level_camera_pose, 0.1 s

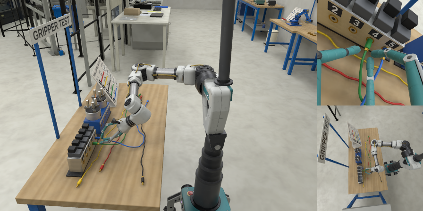R -297 829 1086, -76 64 13, 11 -7 99, 17, tips 0 -29 199, 8 4 199, -7 4 200. Base. Camera 917, 1 49 87, 100 -1 0
R426707521424564513511493599017t500500500i500500500m500500500 B500500500

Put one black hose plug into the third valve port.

R429704520425566501493491599018t500499500
